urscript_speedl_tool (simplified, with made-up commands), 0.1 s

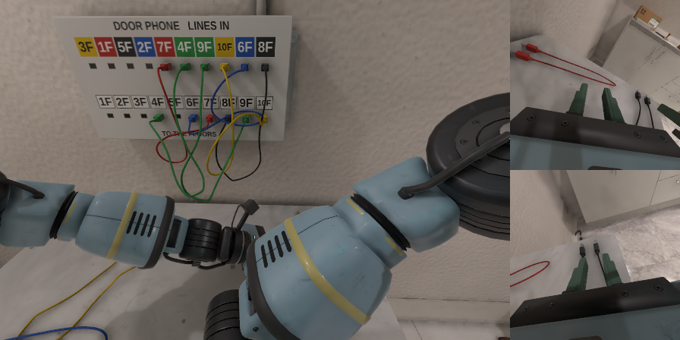R 151 403 109, 85 53 -2, -4 2 -100, 28. L 90 399 302, 92 37 12, 20 -20 -96, 28. Base. Head 2 31. Camera 1207, 0 51 86, 100 0 0

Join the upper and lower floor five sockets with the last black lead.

right: speedl(in_tool([-0.008, 0.005, 0.010, 0.00, 0.00, 0.00]), a=5)
right: rq_move(190)
left: speedl(in_tool([0.005, 0.001, 0.001, 0.00, 0.00, 0.00]), a=5)
left: rq_move(190)
set_base([0.000, 0.000, 0.00])
set_head([0.00, 0.00])
